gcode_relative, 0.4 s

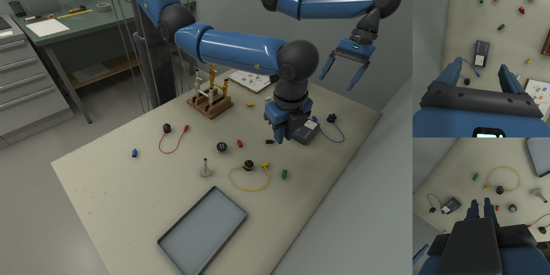R 695 -107 1069, 8 18 -98, -38 -90 -20, 16. L 685 209 1100, 2 -35 -94, -100 -7 0, 81. Base. Camera 828 -515 1470, -49 46 -74, 68 74 1

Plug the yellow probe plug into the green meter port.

M100 (base) 7.4 1.8 0.2
